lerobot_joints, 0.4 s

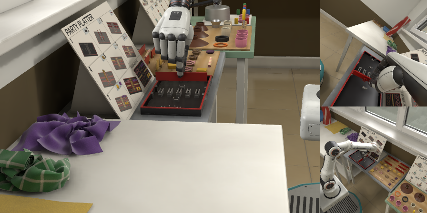R joints 6 17 103 19 85 -139, 551 101 804, 0 7 -100, -1 100 7, 0, tips 21 57 176, 23 77 178, 9 63 89, -14 60 80, -31 60 72. Torso joints 307. Base. Camera 168 1582 1266, 27 -89 -35, -96 -28 -4
{"j1.pos": 5.5, "j2.pos": 16.5, "j3.pos": 103.2, "j4.pos": 18.9, "j5.pos": 84.8, "j6.pos": -139.1, "grip.pos": 0, "thumb_x.pos": 21.0, "thumb_y.pos": 56.7, "thumb_z.pos": 176.1, "index_x.pos": 23.4, "index_y.pos": 76.6, "index_z.pos": 177.8, "middle_x.pos": 9.1, "middle_y.pos": 63.4, "middle_z.pos": 89.4, "ring_x.pos": -14.1, "ring_y.pos": 60.3, "ring_z.pos": 79.9, "little_x.pos": -31.2, "little_y.pos": 59.7, "little_z.pos": 72.3, "t1.pos": 307.2, "forward.pos": 0.0, "left.pos": 0.0, "turn_left.pos": 0.0}

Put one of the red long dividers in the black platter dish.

{"j1.pos": 5.3, "j2.pos": 17.0, "j3.pos": 103.6, "j4.pos": 19.6, "j5.pos": 84.7, "j6.pos": -140.1, "grip.pos": 0, "thumb_x.pos": 22.0, "thumb_y.pos": 67.0, "thumb_z.pos": 172.1, "index_x.pos": 25.0, "index_y.pos": 66.1, "index_z.pos": 173.9, "middle_x.pos": 9.1, "middle_y.pos": 63.3, "middle_z.pos": 89.1, "ring_x.pos": -14.3, "ring_y.pos": 60.6, "ring_z.pos": 79.9, "little_x.pos": -30.3, "little_y.pos": 59.1, "little_z.pos": 72.9, "t1.pos": 307.3, "forward.pos": 0.0, "left.pos": 0.0, "turn_left.pos": 0.0}
